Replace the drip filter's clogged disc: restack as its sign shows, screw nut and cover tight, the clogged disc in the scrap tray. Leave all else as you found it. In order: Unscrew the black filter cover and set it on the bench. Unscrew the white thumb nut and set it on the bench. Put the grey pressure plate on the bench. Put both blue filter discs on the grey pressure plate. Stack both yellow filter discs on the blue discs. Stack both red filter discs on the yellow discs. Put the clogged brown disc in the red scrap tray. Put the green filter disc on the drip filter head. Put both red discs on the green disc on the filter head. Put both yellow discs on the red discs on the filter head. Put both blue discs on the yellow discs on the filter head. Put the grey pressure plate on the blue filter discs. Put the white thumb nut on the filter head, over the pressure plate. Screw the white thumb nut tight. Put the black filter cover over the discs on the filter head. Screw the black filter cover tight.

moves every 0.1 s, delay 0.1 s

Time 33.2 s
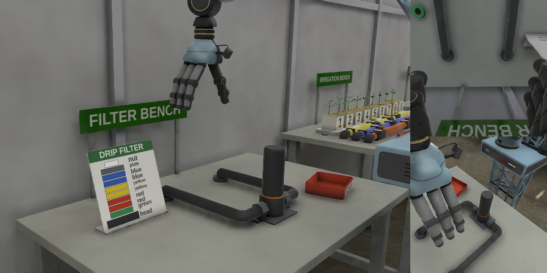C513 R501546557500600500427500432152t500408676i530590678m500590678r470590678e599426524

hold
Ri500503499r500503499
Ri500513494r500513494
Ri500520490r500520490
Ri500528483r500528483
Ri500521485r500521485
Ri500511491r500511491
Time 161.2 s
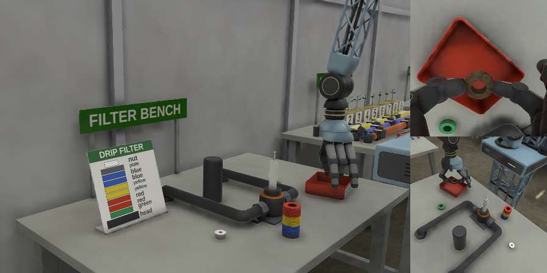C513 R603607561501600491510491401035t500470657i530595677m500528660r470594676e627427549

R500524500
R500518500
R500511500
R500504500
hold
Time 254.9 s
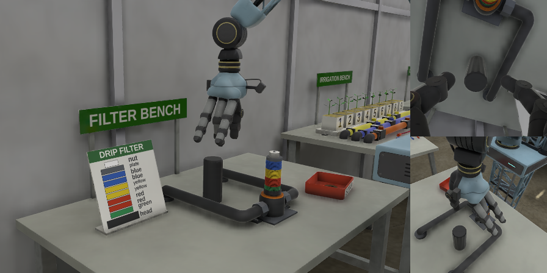C513 R516569535500600500479500402070t500451676i530624658m500545678r470625657e599422510

R488506507500454500500
R489507508500455500500
R490508507500454501500
R491509506500453501500i500502498
R493510505500454500500
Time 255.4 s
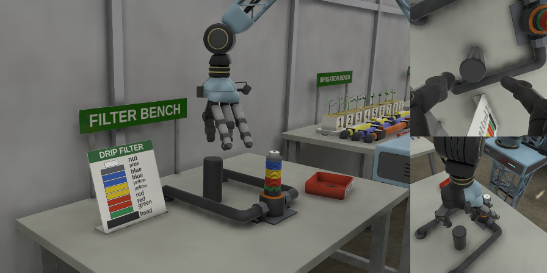C513 R510573539500600500561500421070t500451676i530623658m500545678r470625657e596427522

R494510503500458500500e497509517
R497509502500467500500
R499508500500481501500
R500507500500492501500
hold
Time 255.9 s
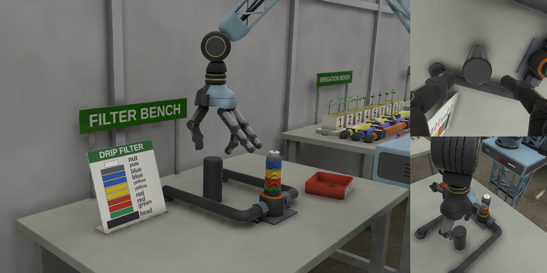C513 R509577540500600500588500453070t500451676i530623659m500545678r470625657e595431529

hold
hold
hold
R499506501
R499514501
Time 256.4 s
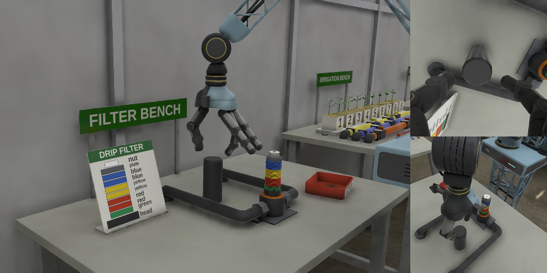C513 R509579540500600500588500453070t500451676i530623659m500545678r470625657e594431529

R499525501
R499531500
R500527500
R500518501
R501508500
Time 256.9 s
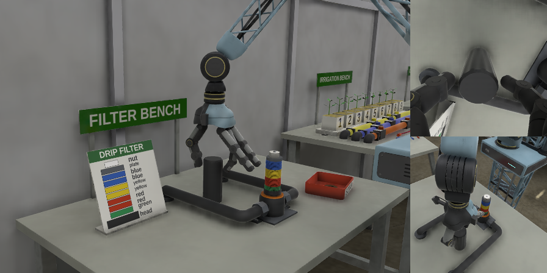C513 R509591540500600500588500453070t500452676i530623659m500545678r470625657e587437533

hold
hold
hold
R500500500t500503500i500502498m500497500
R500500500500501499500t500507500m500493500
R500500500500500499500t500510500m500490500
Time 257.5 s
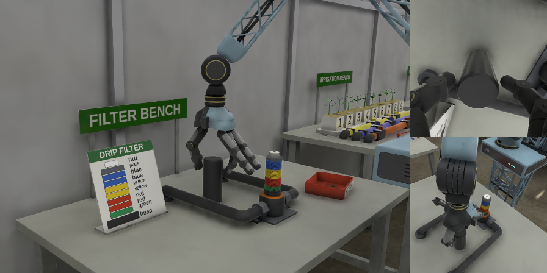C513 R509592540501600500588500452062t500455676i530622659m500541678r470625657e587437533

Rt500512500m500489500
Rt500503500m500495499
Rt500512498i500499500m500481495r500497503
Rt500523493i500497503m500463486r500494506
Rt500531489i500494505m500454480r500491508
